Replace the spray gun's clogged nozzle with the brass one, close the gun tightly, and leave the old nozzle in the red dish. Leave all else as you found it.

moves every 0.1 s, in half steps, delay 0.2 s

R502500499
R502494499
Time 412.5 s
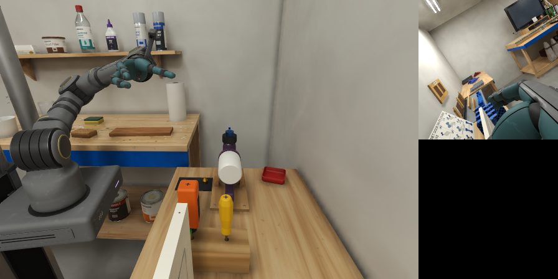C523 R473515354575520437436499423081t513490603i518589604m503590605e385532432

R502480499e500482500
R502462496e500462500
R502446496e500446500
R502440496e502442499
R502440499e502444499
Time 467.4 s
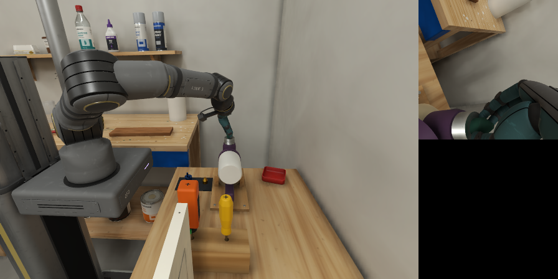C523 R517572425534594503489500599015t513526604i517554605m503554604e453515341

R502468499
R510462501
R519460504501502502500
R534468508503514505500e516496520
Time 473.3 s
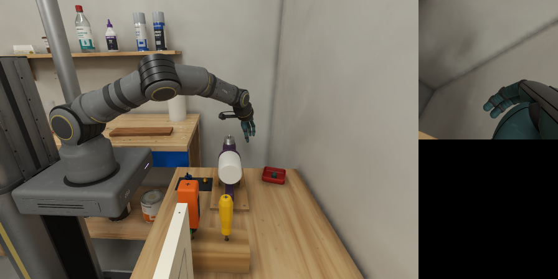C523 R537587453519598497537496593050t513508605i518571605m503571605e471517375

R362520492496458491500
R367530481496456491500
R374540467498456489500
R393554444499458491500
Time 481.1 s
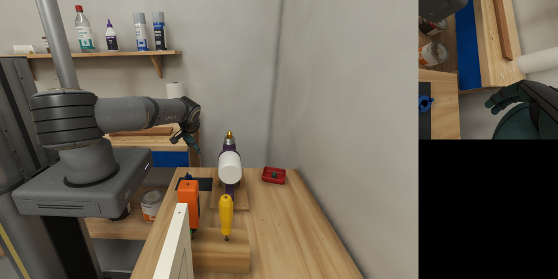C523 R483589428534592520450499587064t513501605i517578605m504577605e446528330

R453600502501486497500
R461584502501488497500
R474554501
hold
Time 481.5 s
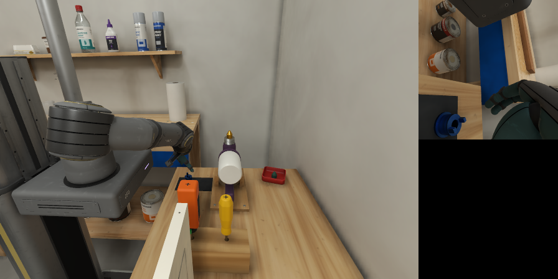C523 R475607428533591524442500582064t513501605i517578605m504577605e449533330

R496508498498498501500
R502500499
hold
hold
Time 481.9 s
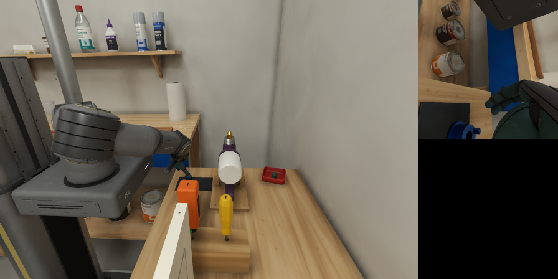C523 R472612428533591524440500580064t513501605i517578605m504577605e451535331

R508516504t500505500i500495500m500494500
R513532508t500511500i500489500m500489500e519526511
R518544512t500512500i500489500m500488500
R517544510t500511500i500489500m500488500
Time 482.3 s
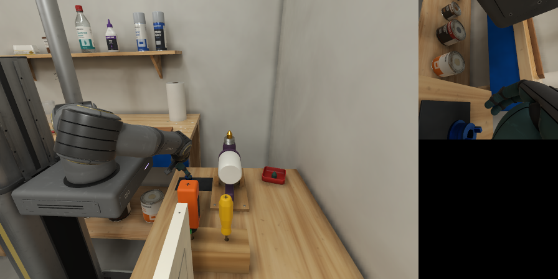C523 R473614429532591524440500580059t513503605i517575605m504575605e451535331

R513532508t500510500i500488500m500488500
R508520504t500510500i500495500m500495500
R504508502t500503500i500494500m500495500
Rt500504500
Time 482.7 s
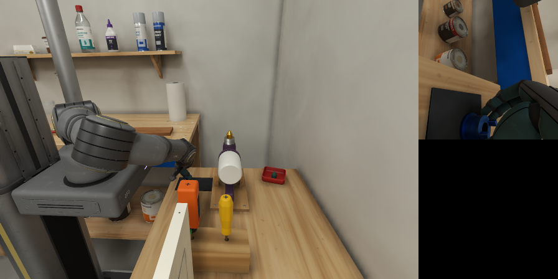C523 R475620431532592524440500580030t513517605i517560606m504559605e455540334

Rt500502499i500497499m500498499
Rt501507498i500496499
Rt501511497i500494498m500498499
hold
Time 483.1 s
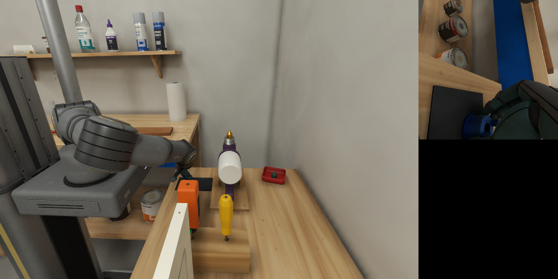C523 R476621431532591524440500580026t512519605i517558605m504557605e456541334

R502484499i500493498m500496499
R502458499
R509424499500504500500
R518398498500508500500
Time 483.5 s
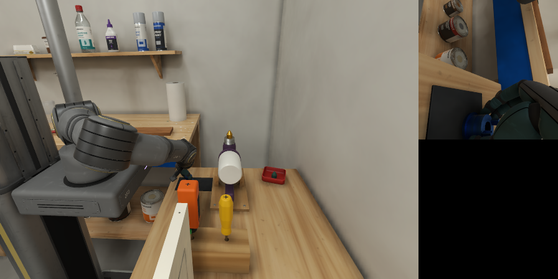C523 R476620431532591524440500580024t513521604i518558605m504557605e456541334

R530384494500512500500
R537378494500514500500e468462485
R542376494502514499500e471466488
R544376494503516501500e476468492
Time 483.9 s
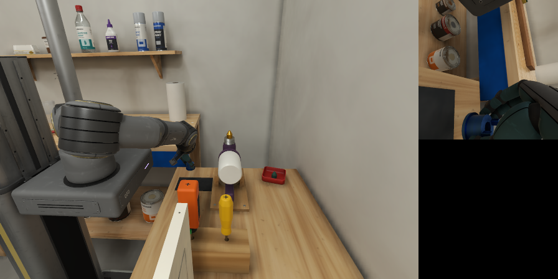C523 R479603430534591522444501583024t513521604i518557605m504557605e452533332

R546376493503516501500e480464499
R547376495501518502500e485464503
R555382492500518500500
R568392490500522500500
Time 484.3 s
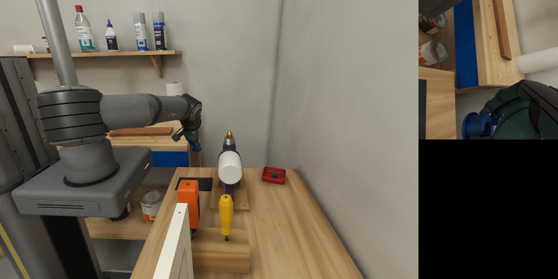C523 R487582429536591520451500587024t513521604i518557605m504557605e447527331

R588412487500524500500
R604436486500528500500
R611464486502528499500
R604490486502526499500
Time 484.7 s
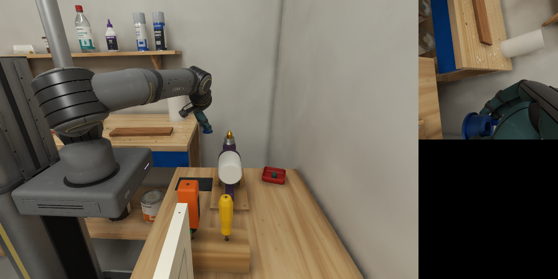C523 R499565427537592515463500593024t513521604i518557605m504557605e447521333

R579504488501520497500
R545506491
hold
hold
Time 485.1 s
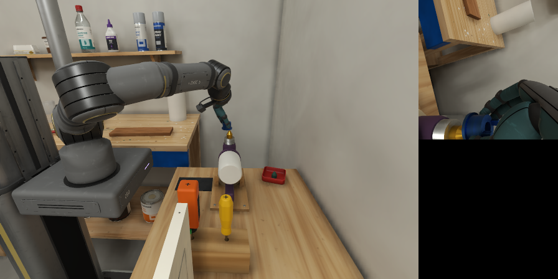C523 R515563425539591510476500597024t513521604i518557605m504557605e452519338

hold
hold
R500508500
R501516502
R501526502
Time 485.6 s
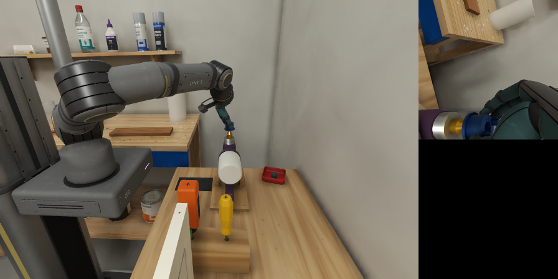C523 R516563425540591509478500597024t513521604i518557605m504557605e452519338

R501530502
R500530500
R500528500
R500520500
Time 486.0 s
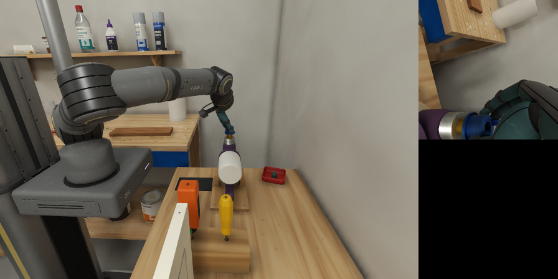C523 R516567425540591509477500597024t513521604i518557605m504557605e453520338

R500514500e505514497
Re503510498
hold
hold
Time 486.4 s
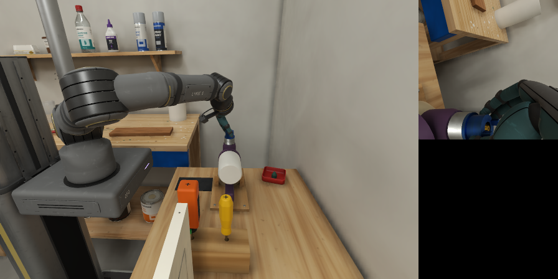C523 R516571425540591509477500597024t513521604i518557605m504557605e453521338

Rt501507499i499495499m500497499
R499500498501498502500t500503500i500498500m500499500
Rt500499500i500501500m500501500
Rt500499500i500501500m500502500
R502500499t500498500i500502500m500502500
R500494500t500498500i500503500m500503500
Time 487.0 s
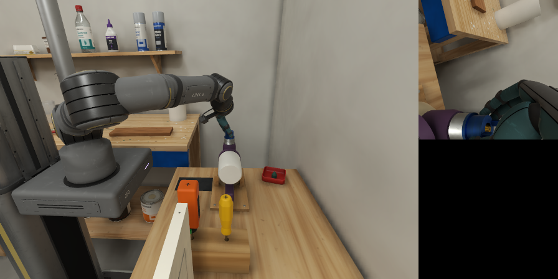C523 R516571425540591510477500597026t512519604i518558605m504557605e454523338

R491472497t500495500i500506500m500507500
R474452491498502501500t500489500i500511500m500512500
R447450478496506512500t500485500i500515500m500516500
R422464463494508523500t500482500i500518500m500517500
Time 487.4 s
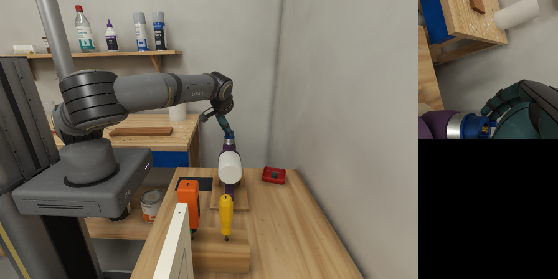C523 R515569425540591510477500597035t512516604i518563605m504563605e453522338

R409494450493508533500t500484500i500514500m500515500
R407524447493508536500i500509500
R415558453495506532500i500504500
R428584461496506527500
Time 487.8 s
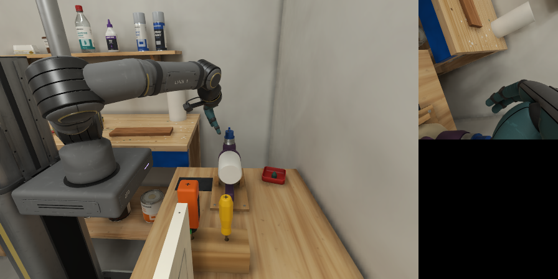C523 R502564418528596505481500598075t512495605i518583605m504583605e445517334

R441602470497504521500
R449610474497504517500e485530478
R452614475497502514500
R452614475497502514500
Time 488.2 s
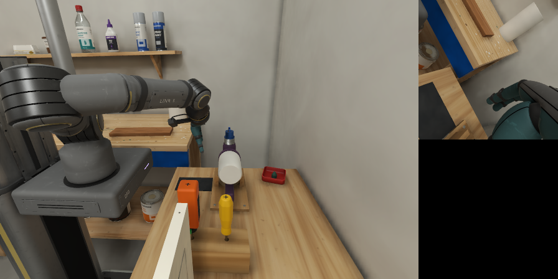C523 R489581411512599502485500599080t512493604i518586605m504585605e438521328

R453614476497502514500
R456612477497504514500
R459602479498504511500
R466584482498502508500
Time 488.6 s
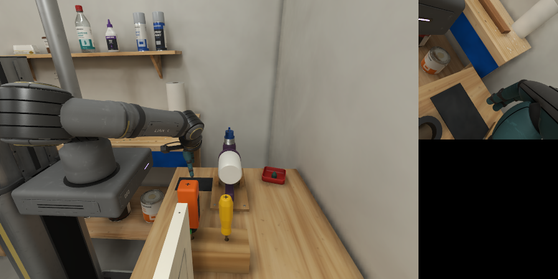C523 R481598408505600501486500599080t512493604i518585605m504585605e437525326

R478552488499500506500
R488526493
hold
hold
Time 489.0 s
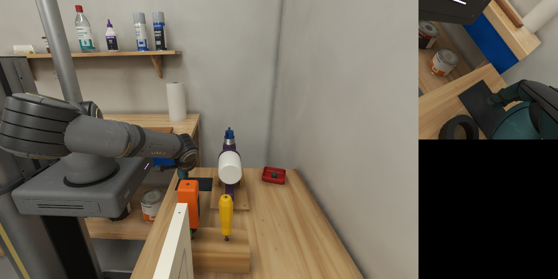C523 R476611405500600500487500599080t512493604i518585605m504585605e438529325

hold
R500520500t500503500i500499500m500497500
R502540499498502501500t500509500i500494500m500492500
R503552501t500512500i500490500m500488500e522526504
R502550499t500511500i500490500m500488500
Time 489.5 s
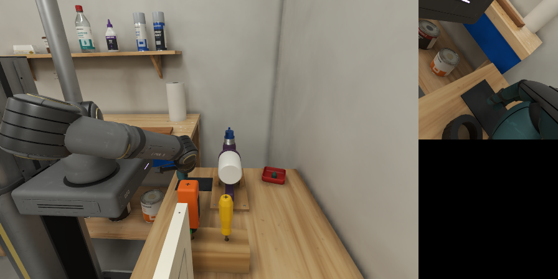C523 R475613405500600500487500599078t512494604i518585606m504585605e438530325

R500538500t500511500i500490500m500489500
R500524500t500505500i500491500m500495500
R500512500t500505500i500497500m500496500
Rt500499500i500501500m500499500
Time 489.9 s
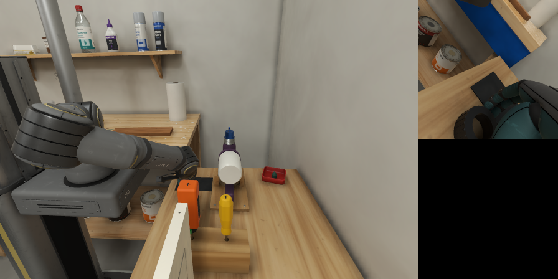C523 R475621405499600500488500599052t512507605i518573606m504571605e442534326

Rt501506500i500498500m500498500
Rt501512499i500493499m500496499
Rt501517498i500489499m500494499
hold
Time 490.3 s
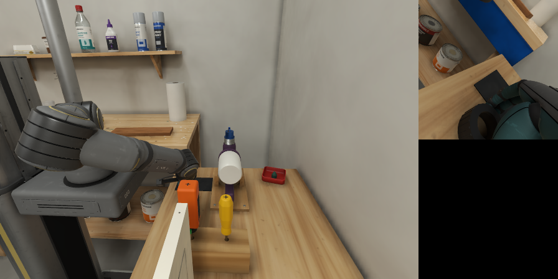C523 R475623405500600500488500599048t513509605i518570606m504569605e442534326

R503482501t501517498i499489499m500492499
R503452501500498500500
R511418505500494500500t501517497
R524394510500488500500
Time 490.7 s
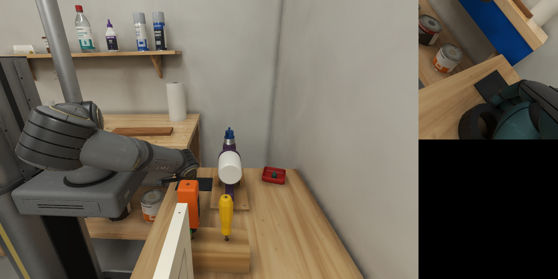C523 R475622405500600500488500599045t513511605i518568606m503568605e442534326

R536380517500482500500e504478509
R545374520500478500500t500516498i500491499m500494499
R547370524501474502500t500515498
R550370524501474502500t500514498i500492499
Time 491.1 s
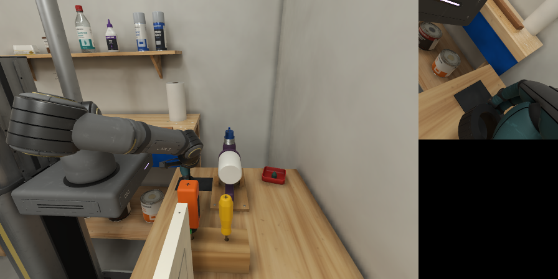C523 R479606406500600499482501598044t513511605i518568606m503568605e440528326

R551370526503474501500m501494499
R551370526502474499500
R558376529500470500500
R569384535500466500500
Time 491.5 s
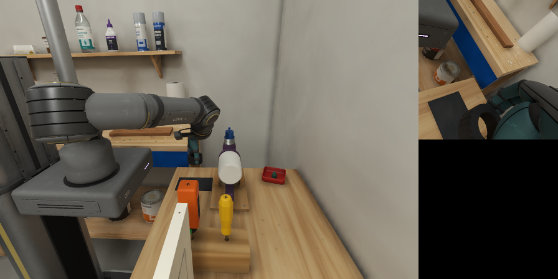C523 R488582411500600500466500594045t513510605i518568606m503568605e447524332

R587406543500462500500
R600432548500458500500
R604462551500456500500
R599490547500458500500
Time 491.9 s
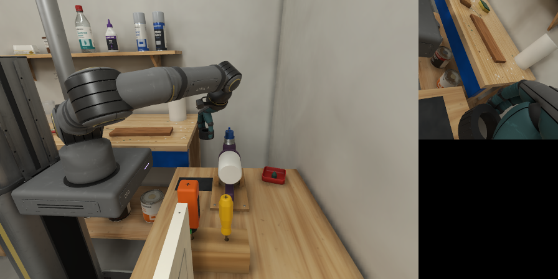C523 R498565416500600499451501587045t513510605i518568606m504568605e457521342

R575504536500468500500
R543508521
hold
hold
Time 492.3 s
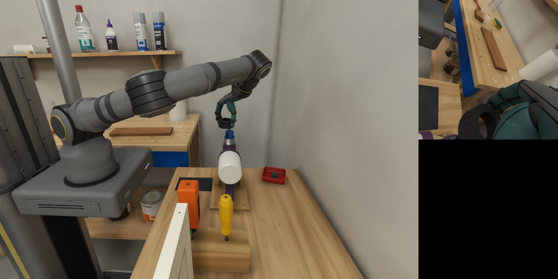C523 R515561424499600500431500573045t512510605i518568605m504568605e471524363

hold
hold
R499508498501500497500
R497518499502500496500e499514484
R496528498503500498500
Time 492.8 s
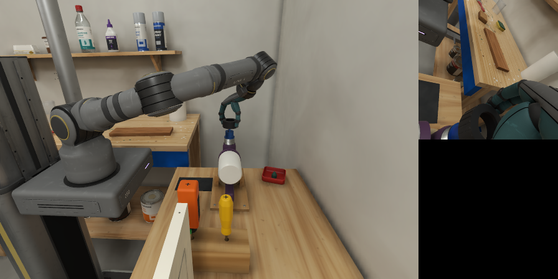C523 R517561425500600499429500571045t512510605i518568605m504568605e473525367

R499532498
R499532498
R499528498
R499524498
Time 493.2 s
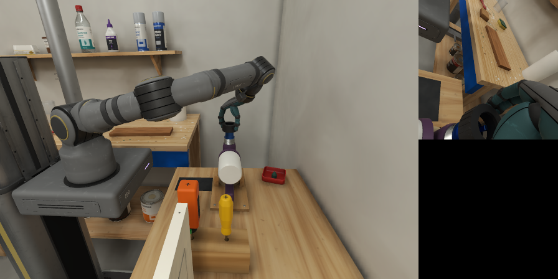C523 R517565425501600501429500571045t512510605i518568605m504568605e473528365

R502516499
R502510499
R500506500
R499506498
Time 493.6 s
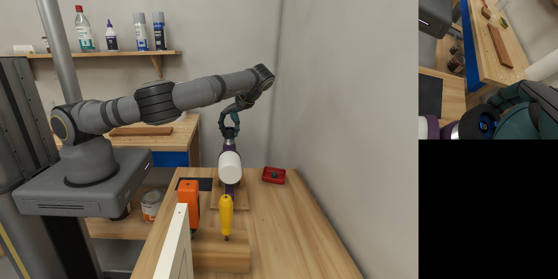C523 R517570425501600501429500571045t512510605i518568605m504568605e473530364

R499504498
hold
hold
R500500500
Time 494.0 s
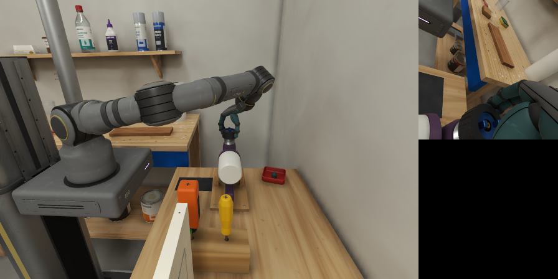C523 R517571425501600501429500571045t512510605i518568605m504568605e473530364

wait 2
R499506498t502525495i499485498m500490498
R499512498t504540487i499475494m500485496
R499516498t504544483i499471492m500483495
R500516500500502500500m500482495
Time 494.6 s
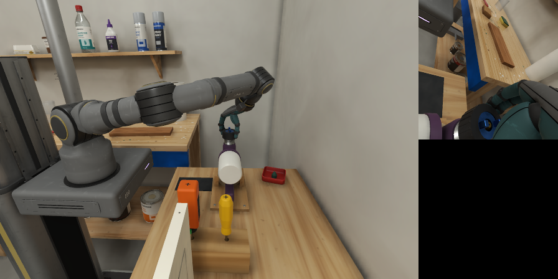C523 R517572425501600501429500571043t513511604i518567606m503567605e473530364

R500510500500510500500t504540486i499474493m501483495
R500504500500522500500t503533490i498479495m501486496
R500502500500548500500t502526494i498484497m501489498
R500502500500576500500t501518497i498490499m500492499
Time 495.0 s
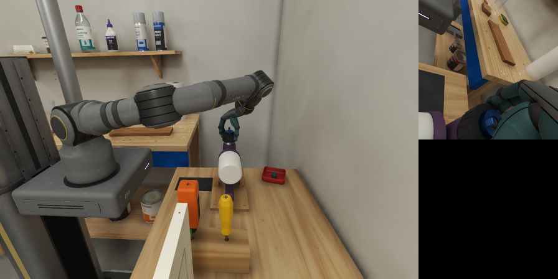C523 R517574425501600501431500573043t512512605i519567605m503567605e473531363

R500502500500606500500t501514498i498493499m500493499e444462413
R500502500502628499500t501511499i499494500m500494499
R500502500502640499500t500510499i499495499m501495499
R500502500502644499500t500515498i499492499m501493499
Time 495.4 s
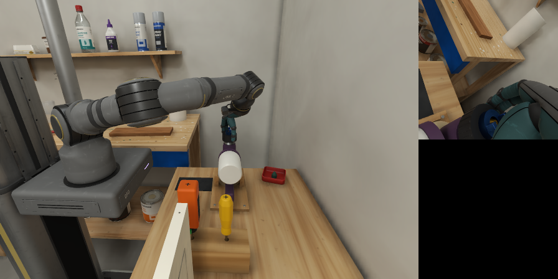C523 R517574425502600499471501596044t513510605i518567605m503567606e468527353

R500502500503642501500t501526495i499485498m501490498
R498504501503636501500t503539488i499477495m500485496
R500504500503626501500t504544484i499473493m500483495
R502504499502616499500t505541485i499475493m500484495
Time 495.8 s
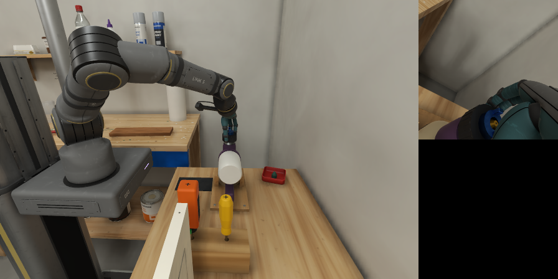C523 R516574425501600498551501586044t512510605i518567605m504567605e453507349

R502500499502610499500t506538488i498477494m501485496e431432659
R503498498502610499500t505532491i498481495m500487497
R503498498502616499500t504525494i499485497m500489498
R503498498499624498500t503518497i499489499m500491499
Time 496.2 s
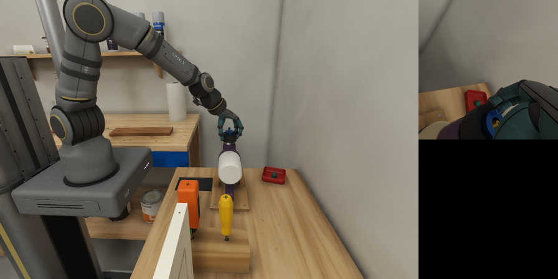C523 R516575426499600498594501535043t510512604i518567605m503568605e439485377

R503498498498634497500t502513498i499491499m501493499
R503498498496642498500t501510499i499494499m501494499
R503500498497644499500t500510499
R502500499498644501500t500516498i500491499m500493499
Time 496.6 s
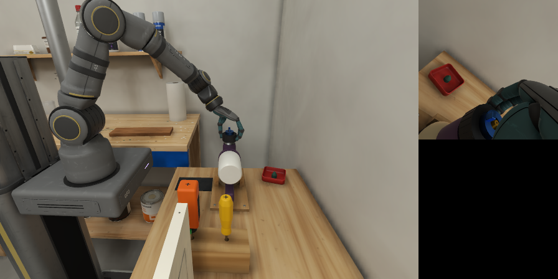C523 R517574425499600500593501463044t512511604i518567605m503568605e439486388

R499500498498644501500t502527494i499485498m500490498e582576553
R499500498498628501500t504540487i499477494m500486496
R497500499498604501500t505542485i499475493m501484495
R497498499498568501500t505540487m501484496
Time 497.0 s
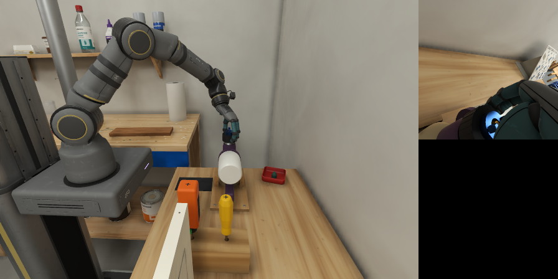C523 R517574425499600500534501406044t510511604i518566605m503567605e452495398

R497498499500536500500t505535489i498478495m501485496
Rt504528493i498483497m500488497
Rt503522496i498487498m500490498
Rt502516498i499490499m500492499
